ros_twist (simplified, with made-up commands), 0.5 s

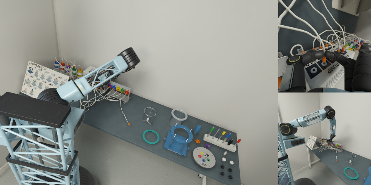R 767 -2 926, 18 62 -76, 17 74 65, 0, tips 0 -13 158, 30 117 164, 0 9 160, -30 118 163. Base. Camera -588 -432 2015, 78 1 -62, 15 -97 17

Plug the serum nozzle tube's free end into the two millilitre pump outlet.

twist: {linear: {x: 0.023, y: 0.006, z: -0.010}, angular: {x: 0.00, y: 0.00, z: 0.00}}
gripper: {position: 0.000}
thumb: {thumb_x: 0.000, thumb_y: 0.000, thumb_z: 0.000}
index: {index_x: 0.000, index_y: 0.000, index_z: 0.000}
middle: {middle_x: 0.000, middle_y: 0.000, middle_z: 0.000}
ring: {ring_x: 0.000, ring_y: -0.004, ring_z: 0.002}
cmd_vel: {linear: {x: 0.000, y: 0.000}, angular: {z: 0.000}}
